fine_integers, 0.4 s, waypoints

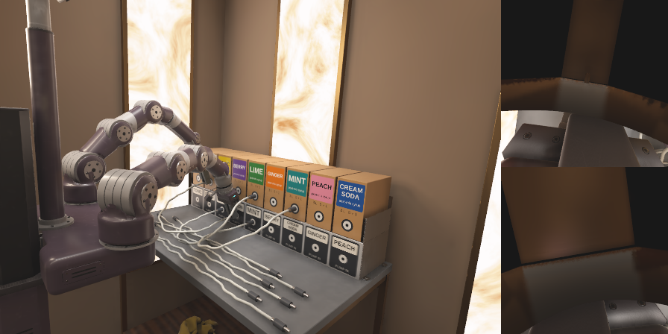R 627 114 59, 35 -1 -94, 1 -100 1, 16. L 626 325 173, 39 0 -92, 1 -100 0, 16. Base. Camera -192 -848 488, 68 72 -16, 73 -68 5
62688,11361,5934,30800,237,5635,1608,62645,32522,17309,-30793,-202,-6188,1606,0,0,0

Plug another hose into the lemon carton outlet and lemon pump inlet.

62536,11353,5791,30808,216,6086,2769,62488,32396,17148,-30767,-81,-6594,2844,119,9,-14
